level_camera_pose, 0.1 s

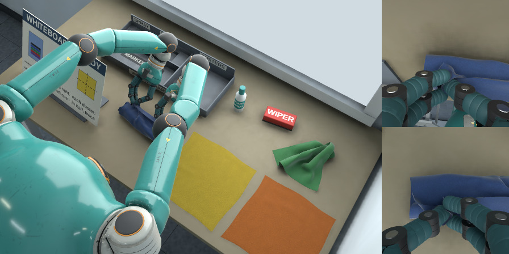R -64 1206 774, -49 77 -41, -73 -11 67, 0, tips 0 -4 146, 12 6 146, -12 7 147. L -160 1211 863, -46 76 -46, 76 7 -65, 0, tips 0 7 145, 12 -3 146, -12 -4 146. Base. Camera 1264, 2 85 53, 100 -3 0
R484802444451577459427489567000t500500500i500500500m500500500 L460803466454576454576507435000t500500500i500500500m500500500 B500500500

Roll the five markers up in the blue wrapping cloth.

R484802444451577460427488567007t500489499i500509500m500507499 L460803466454576454576507435007t500509500i500489501m500489501
